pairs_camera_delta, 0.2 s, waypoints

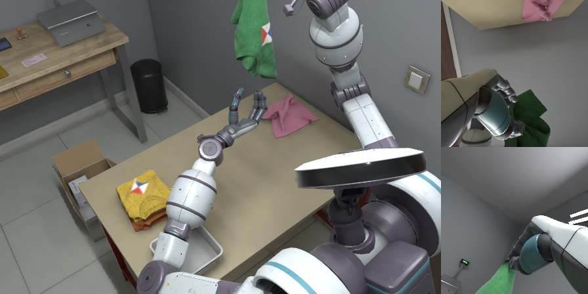R 110 -508 1165, -48 -19 86, -30 -89 -36, 0, tips 20 46 154, 27 63 155, 6 59 153. L 101 -184 1437, 19 -98 -8, -86 -13 -50, 47, tips 21 -25 153, 30 -92 155, 6 -92 155. Base. Camera 1307, -5 -71 -70

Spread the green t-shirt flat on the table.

R: position x=+0 y=+0 z=-1 rotation rx=+0.0 ry=-0.1 rz=+0.0 thumb thumb_x=+5 thumb_y=+31 thumb_z=-12 index index_x=+2 index_y=-20 index_z=-8 middle middle_x=+1 middle_y=-6 middle_z=-4 | L: position x=+3 y=-13 z=+2 rotation rx=+4.1 ry=-4.2 rz=+2.5 grip=-1 thumb thumb_x=+0 thumb_y=+0 thumb_z=+0 index index_x=+0 index_y=+0 index_z=+0 middle middle_x=+0 middle_y=+0 middle_z=+0 | base forward=+0 left=+0 turn_left=+0.0
